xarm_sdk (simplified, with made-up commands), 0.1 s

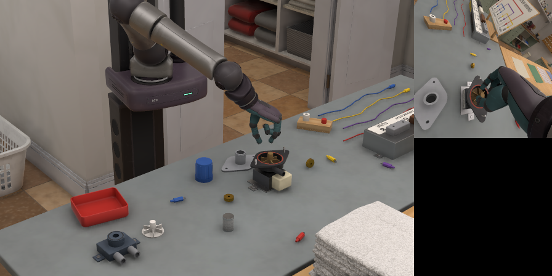R 579 126 127, 0 0 -100, 30 95 0, 8, tips 16 30 123, 16 63 124, 6 43 73, -10 40 65, -21 39 59. Base. Camera 2046 -820 1014, -79 41 -45, 46 89 0
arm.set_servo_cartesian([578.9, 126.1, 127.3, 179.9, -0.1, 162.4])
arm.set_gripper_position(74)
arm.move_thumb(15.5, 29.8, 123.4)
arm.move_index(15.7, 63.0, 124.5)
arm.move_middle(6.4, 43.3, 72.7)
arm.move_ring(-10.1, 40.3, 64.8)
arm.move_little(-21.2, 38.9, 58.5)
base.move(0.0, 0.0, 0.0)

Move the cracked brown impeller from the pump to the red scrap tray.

arm.set_servo_cartesian([595.5, 129.3, 125.5, 179.8, 0.0, 162.3])
arm.set_gripper_position(50)
arm.move_thumb(14.5, 26.8, 124.4)
arm.move_index(14.7, 67.0, 125.5)
arm.move_middle(6.4, 43.3, 74.7)
arm.move_ring(-10.1, 40.3, 65.8)
arm.move_little(-21.2, 38.9, 59.5)
base.move(-0.1, 0.1, 0.0)
